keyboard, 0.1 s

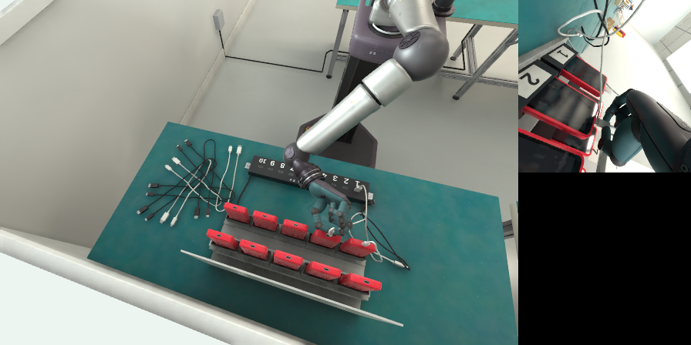R 142 592 123, -21 2 -98, 97 -8 -21, 0, tips 14 36 105, 19 56 108, 7 45 63, -10 43 56, -22 42 51. Base. Camera 754, -5 89 45, 100 6 0

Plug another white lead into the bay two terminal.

> d1 s1 i1 q1
